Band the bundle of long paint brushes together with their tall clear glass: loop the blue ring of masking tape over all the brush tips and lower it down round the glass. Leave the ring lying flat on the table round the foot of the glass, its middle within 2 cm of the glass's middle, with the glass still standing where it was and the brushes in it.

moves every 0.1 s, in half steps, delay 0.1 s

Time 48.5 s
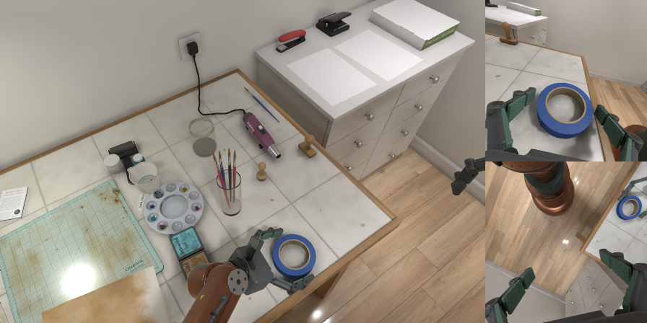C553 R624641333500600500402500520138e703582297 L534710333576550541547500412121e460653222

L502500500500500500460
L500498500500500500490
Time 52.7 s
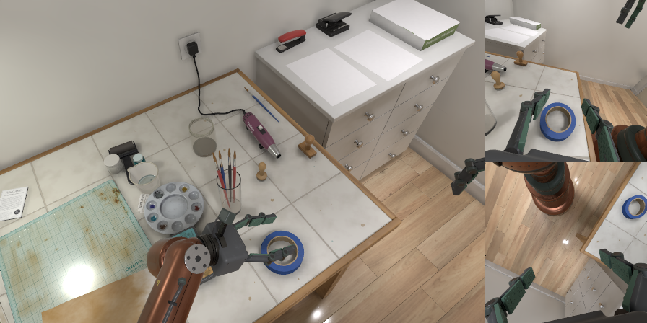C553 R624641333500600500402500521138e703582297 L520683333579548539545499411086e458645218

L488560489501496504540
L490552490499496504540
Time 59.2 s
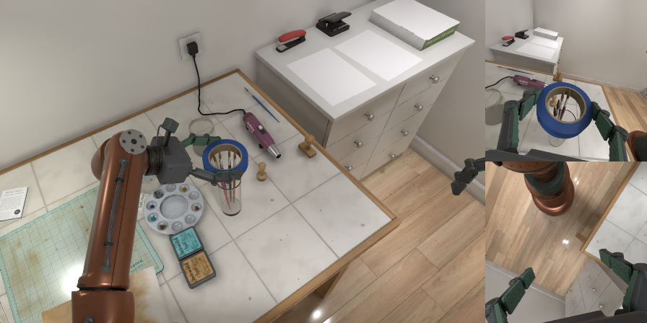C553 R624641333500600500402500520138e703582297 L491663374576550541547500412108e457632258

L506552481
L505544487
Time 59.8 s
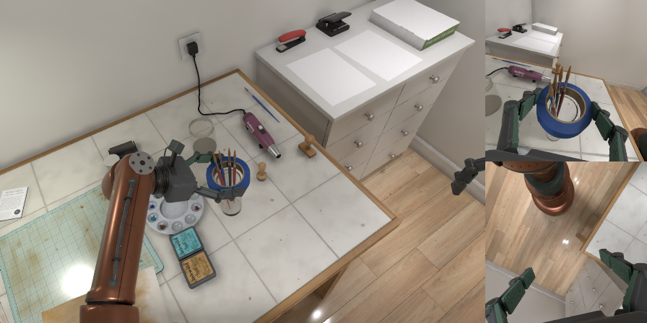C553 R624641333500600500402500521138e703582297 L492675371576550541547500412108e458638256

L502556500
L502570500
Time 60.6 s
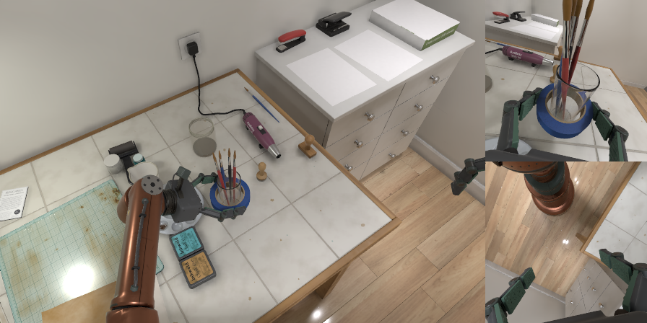C553 R624641333500600500402500521138e703582297 L492701371577550541547500412108e463652259

L500560500
L502542500
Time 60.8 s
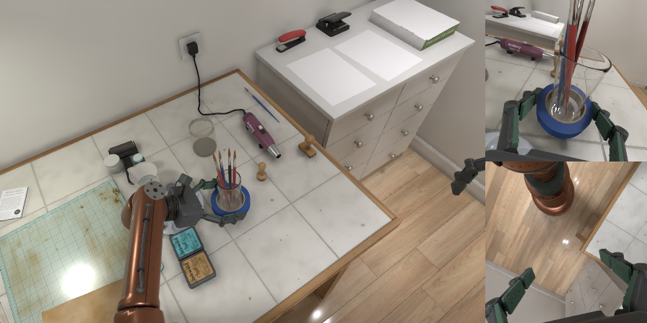C553 R624641333500600500402500521138e703582297 L492706371577550541547500412108e465655260

L502532498
hold
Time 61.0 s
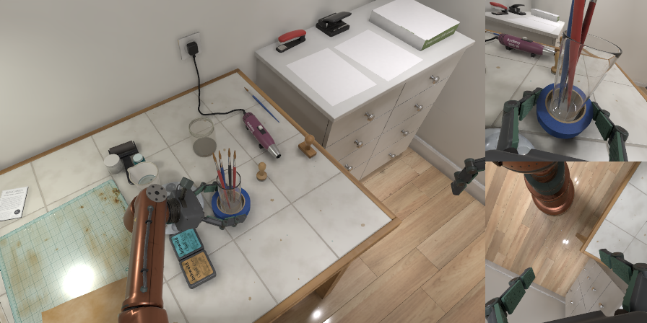C553 R624641333500600500402500521138e703582297 L492710371577550541547500412108e466656260

L500508500
hold
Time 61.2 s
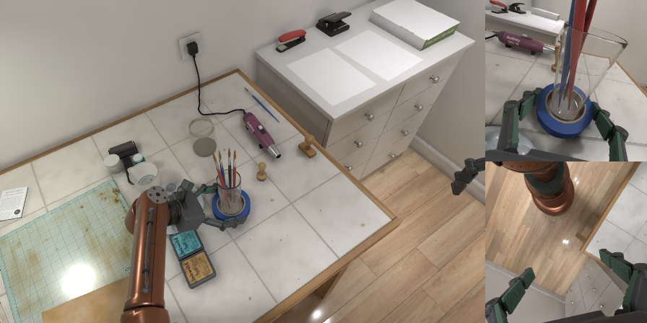C553 R624641333500600500402500521138e703582297 L492710371576550541547500412108e466657260

hold
hold
L500502498500500500517
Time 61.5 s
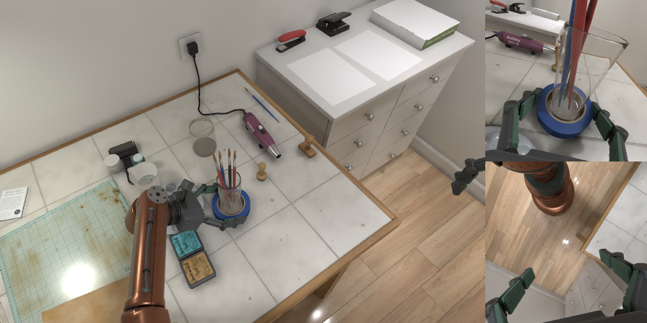C553 R624641333500600500402500521138e703582297 L492710371576550541547500412108e466657260

hold
hold
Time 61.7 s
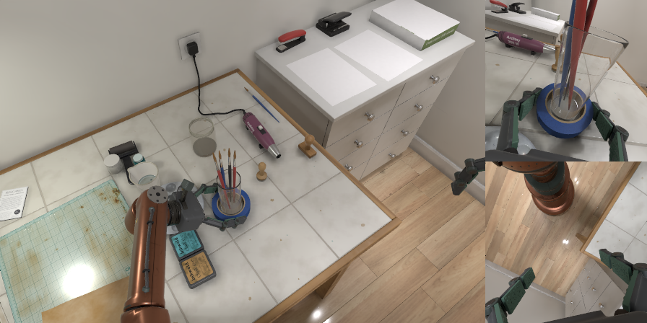C553 R624641333500600500402500521138e703582297 L492711371576550541547500412113e466657260

hold
hold
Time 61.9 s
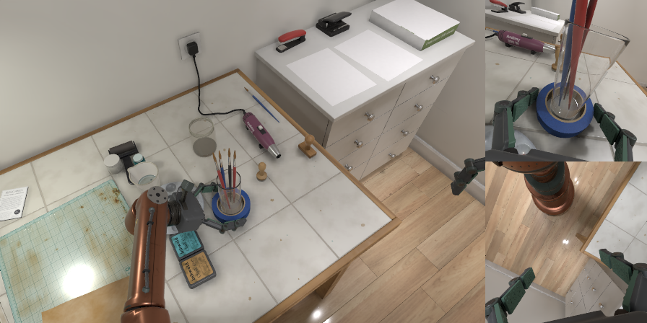C553 R624641333500600500402500521138e703582297 L492711371576550541547500412125e466657260

hold
L491490496500500500513
L474478486
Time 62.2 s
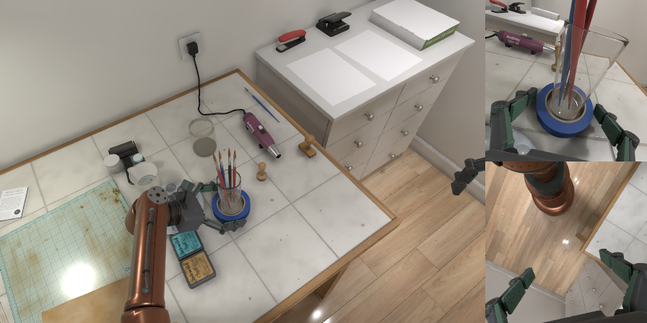C553 R624641333500600500402500521138e703582297 L492711371576550541547500412125e466657260

L452460475
L434448463
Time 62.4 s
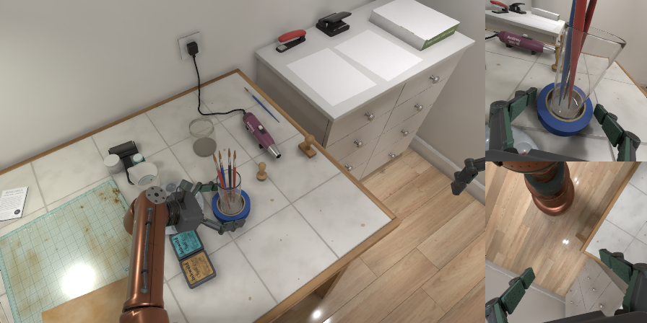C553 R624641333500600500402500520138e703582297 L490709370576550541547500412132e465655259

L423438457e471450473
L420434454
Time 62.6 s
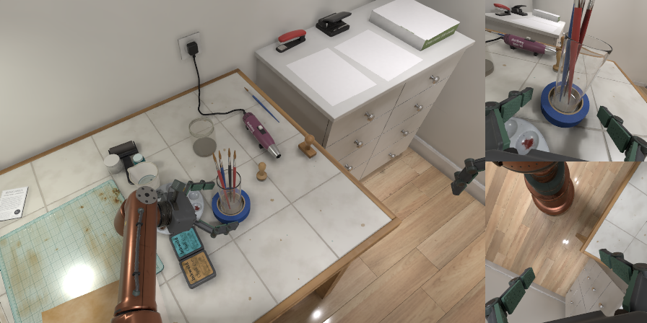C553 R624641333500600500402500520138e703582297 L484704367576550541548500412138e462652257

L425438459
L436448464
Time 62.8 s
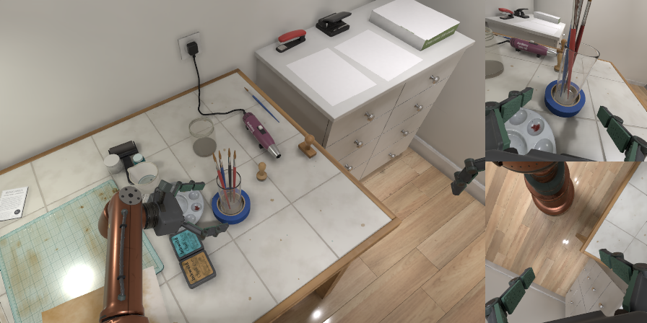C553 R624641333500600500402500521138e703582297 L478699363576550541548500412138e460647254

L456462474
L476478487
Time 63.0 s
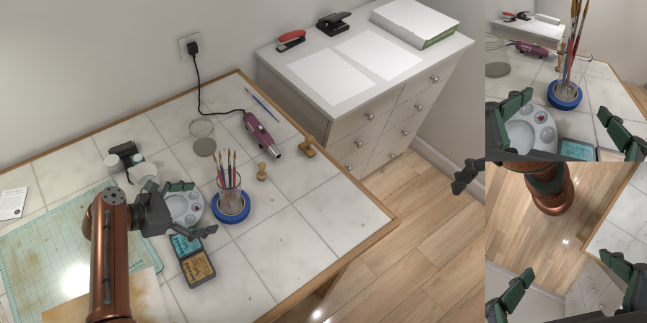C553 R624641333500600500402500521138e703582297 L472695360576550541548500412138e459645253

L491490494
hold
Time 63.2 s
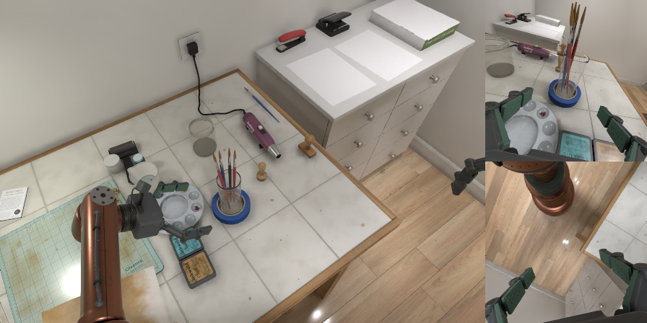C553 R624641333500600500402500521138e703582297 L471693359576550541547500412138e459644253

hold
hold
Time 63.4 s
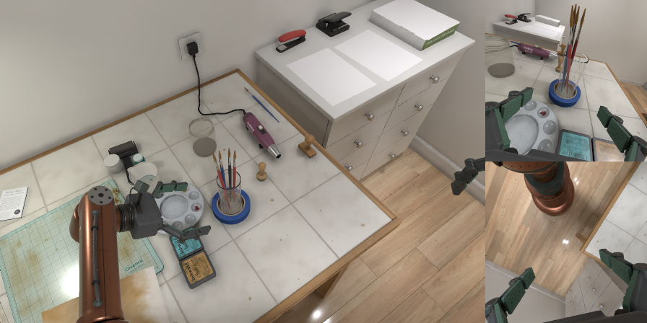C553 R624641333500600500402500521138e703582297 L470693359576550541547500412138e459644253

hold
hold
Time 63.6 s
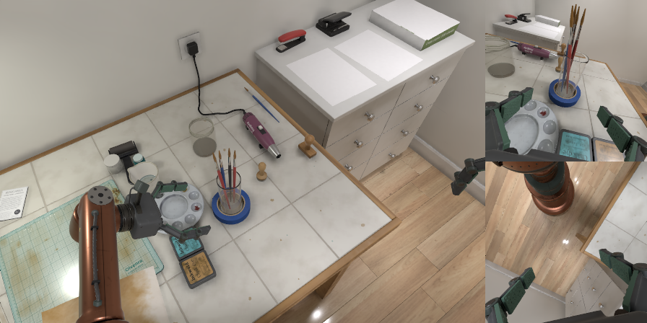C553 R624641333500600500402500521138e703582297 L470693359576550541547500412138e459644253

hold
hold
